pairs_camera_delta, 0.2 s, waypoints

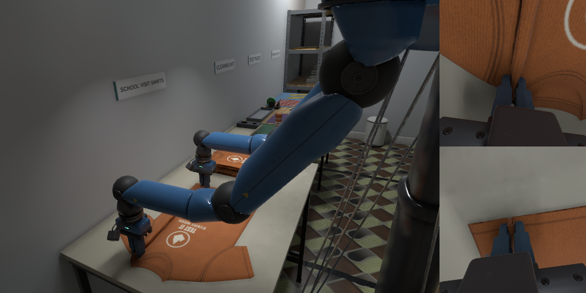R -64 175 1185, 3 92 38, 90 14 -42, 10. L -254 326 830, 3 93 37, 90 14 -42, 9. Base. Camera 619, -3 -93 -37

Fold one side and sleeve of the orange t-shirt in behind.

R: position x=+0 y=+3 z=+1 rotation rx=-0.5 ry=-0.1 rz=+0.2 grip=-3 | L: position x=+1 y=+3 z=+1 rotation rx=+0.2 ry=-0.6 rz=-0.3 grip=-3 | base forward=+0 left=+0 turn_left=+0.0
